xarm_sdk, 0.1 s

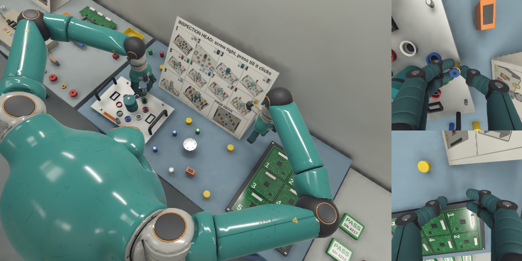R 469 -255 99, 0 0 -100, 99 -15 0, 30, tips 0 -24 145, 12 23 147, -12 23 147. L 401 224 42, -2 0 -100, 95 -31 -2, 6, tips 0 12 145, 12 -11 146, -12 -11 146. Base. Camera 36 -278 897, 36 24 -90, 59 -81 2
right.set_servo_cartesian([469.1, -254.8, 99.2, 179.8, 0.0, 81.4])
right.set_gripper_position(200)
right.move_thumb(0.0, -23.8, 145.2)
right.move_index(11.5, 23.1, 146.8)
right.move_middle(-11.5, 22.8, 146.6)
left.set_servo_cartesian([401.2, 224.3, 41.6, -179.1, 0.0, 72.1])
left.set_gripper_position(38)
left.move_thumb(0.0, 11.9, 144.7)
left.move_index(11.5, -11.1, 146.4)
left.move_middle(-11.5, -10.6, 145.7)
base.move(0.0, 0.0, 0.0)

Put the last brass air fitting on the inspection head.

right.set_servo_cartesian([469.3, -254.5, 99.4, 179.8, 0.0, 81.4])
right.set_gripper_position(199)
right.move_thumb(0.0, -23.2, 145.1)
right.move_index(11.5, 23.0, 146.9)
right.move_middle(-11.5, 23.2, 146.2)
left.set_servo_cartesian([399.9, 222.9, 38.6, -179.6, 0.2, 43.7])
left.set_gripper_position(0)
left.move_thumb(0.0, -9.4, 134.0)
left.move_index(11.5, 7.6, 137.7)
left.move_middle(-11.5, 6.1, 138.1)
